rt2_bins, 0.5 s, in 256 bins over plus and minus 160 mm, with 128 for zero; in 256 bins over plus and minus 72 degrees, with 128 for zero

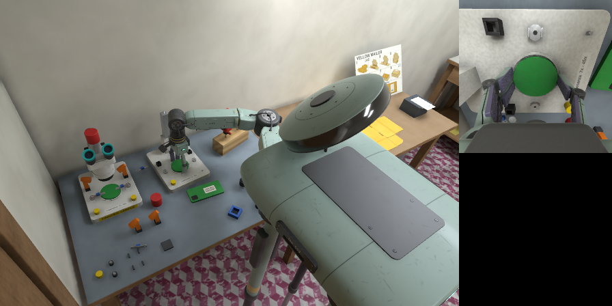R 702 136 42, 0 0 -100, -100 -4 0, 78. Base. Camera -194 498 1036, 59 -41 -69, -52 -85 6

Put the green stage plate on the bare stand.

0 128 128 128 128 128 128 61 128 128 128
